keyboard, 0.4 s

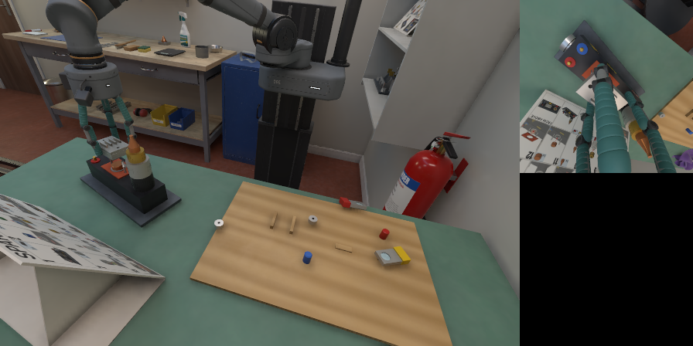R -361 360 572, 0 100 0, 57 0 82, 76. Base. Camera 507, 5 60 80, 100 -8 0

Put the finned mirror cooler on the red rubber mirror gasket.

> a1 f8 i1 j1 x6
